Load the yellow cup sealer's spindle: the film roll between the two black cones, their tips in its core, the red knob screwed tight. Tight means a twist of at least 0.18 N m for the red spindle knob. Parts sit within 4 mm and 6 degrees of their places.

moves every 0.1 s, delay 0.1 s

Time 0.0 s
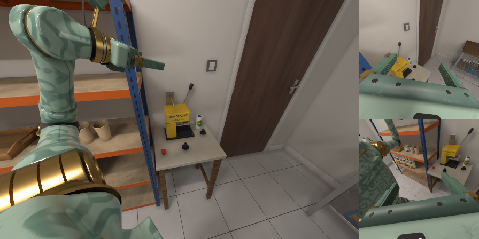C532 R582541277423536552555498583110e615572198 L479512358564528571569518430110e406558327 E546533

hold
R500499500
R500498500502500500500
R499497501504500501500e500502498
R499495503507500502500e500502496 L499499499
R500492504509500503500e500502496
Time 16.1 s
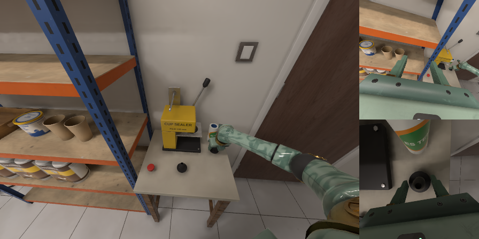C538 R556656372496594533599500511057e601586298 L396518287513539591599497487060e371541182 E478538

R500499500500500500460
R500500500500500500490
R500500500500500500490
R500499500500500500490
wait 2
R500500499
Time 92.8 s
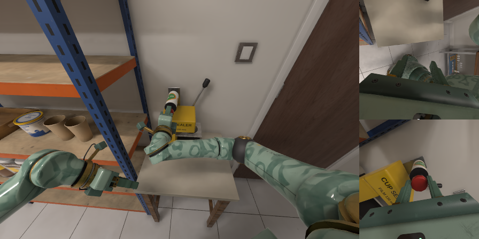C538 R489578364507499600526403498040e557585315 L460609298561577517576449460058e383580233 E478538

R500500500504500558500e498519486
R500501501504500558500
R500501501504499559500
R499502501504499558500
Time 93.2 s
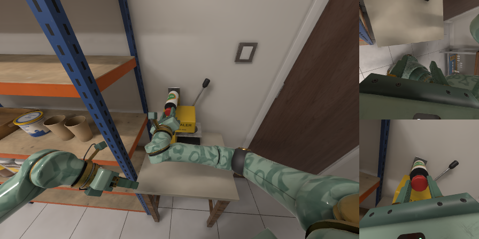C538 R489577365508499600589455493040e556593310 L460609298561577518576449460058e383580233 E478538

R499502501503499557500
R498502501503499559500
R498503502503499556500e493515482
R497502502502498542500
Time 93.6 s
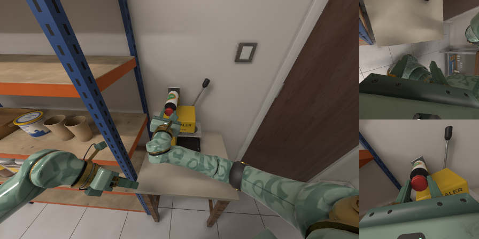C538 R490577365509499600593536492040e553601301 L460609298561577518576449460058e383580233 E478538

R497502502501498529500
R496502502501498521500
R496502502501498519500
R496502502501498519500
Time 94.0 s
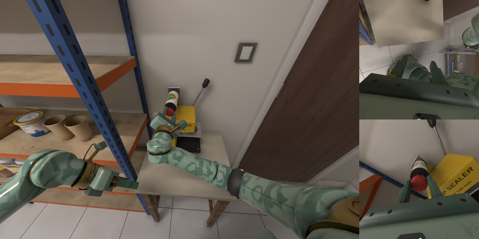C538 R490577365509499600571571494040e551605297 L460609298561577518576449460058e383581233 E478538

R496502502501498521500
R495501502502498534500
R495501502503498549500e491509485
R495501502504497556500e490509483
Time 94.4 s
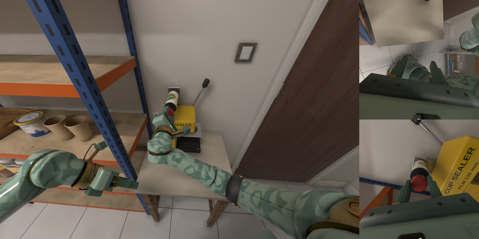C538 R491578365509499600536593497040e549608292 L460609298561577518576449460058e382581233 E478538

R495500503504497558500e488509481
R495499503504498558500e486508480
R495499503504498557500e485506481
R500500500499500488500e504499504
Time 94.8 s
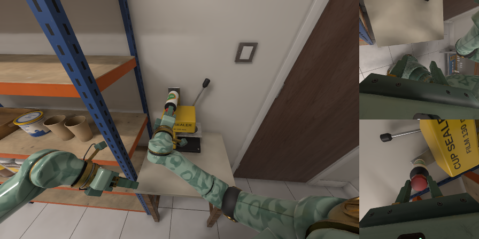C538 R491578365509499600457590505041e545612284 L460609298561577518576449460058e383580233 E478538

hold
hold
hold
hold
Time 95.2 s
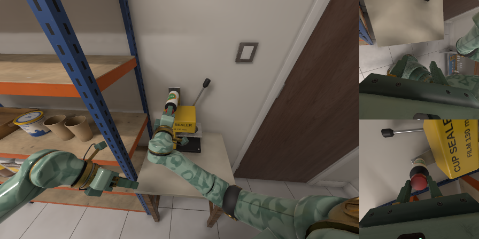C538 R491578365508499600475597503040e546611285 L460609298561577517576449460058e383580233 E478538

R501501500501500514500
R501501500502500526500
R501501500501500522500
hold
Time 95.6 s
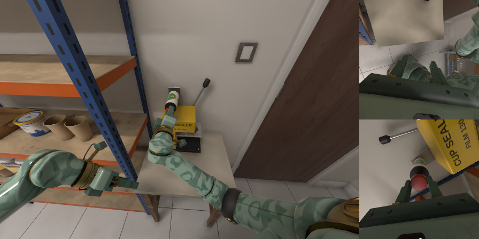C538 R491578365508498600456590505040e544612283 L460609298561577517576449460058e383580233 E478538

hold
hold
R500501500500500502522
hold
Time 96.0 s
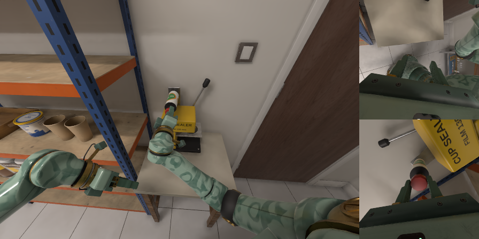C538 R491578365508499600453588505042e544612282 L460609298561577517576449460058e383580233 E478538

hold
hold
R500499497
R500499493
R499499487
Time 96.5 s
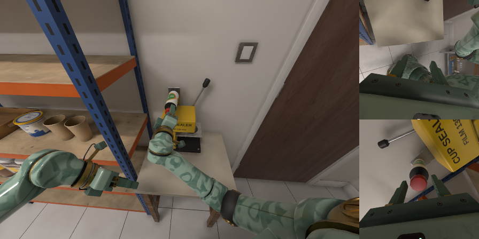C538 R491578365508499600451587505062e543612281 L460609298561577517576449460058e383580233 E478538

R498499480
R498499474
R498500471e500506485
R498500471
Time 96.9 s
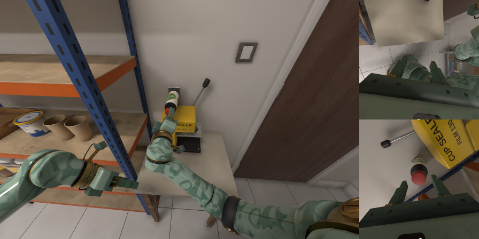C538 R490578357508499600451587505062e543614277 L460609298561577517576449460058e383580233 E478538

R498500473
R498499477
R498499483
R500500490
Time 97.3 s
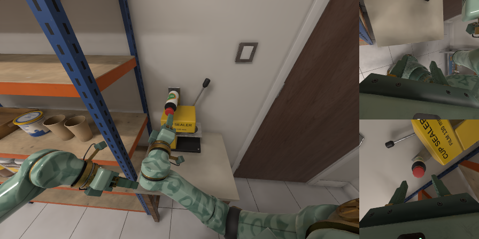C538 R489578346508499600451587505062e543616270 L460609298561577517576449460058e383580233 E478538

R500500496
hold
hold
hold
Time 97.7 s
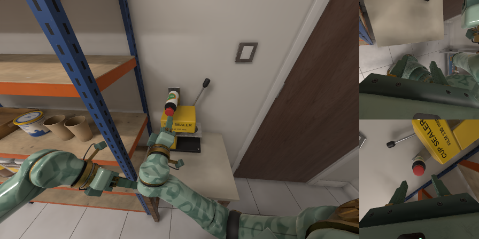C538 R489578344508499600451587505062e542617269 L460609298561577517576449460058e383580233 E478538

hold
hold
hold
hold
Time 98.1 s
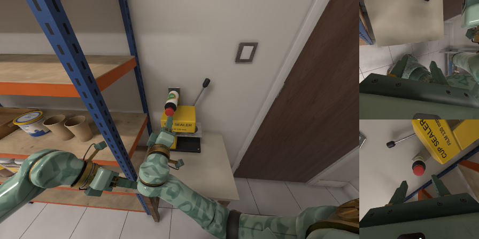C538 R489578344508499600451587505062e542617269 L460609298561577517576449460058e383580233 E478538

hold
hold
hold
hold
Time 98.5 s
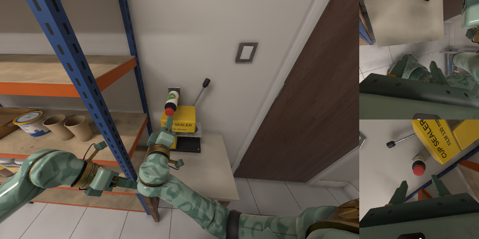C538 R489578344508499600451587505062e542617269 L460609298561577517576449460058e383580233 E478538

done
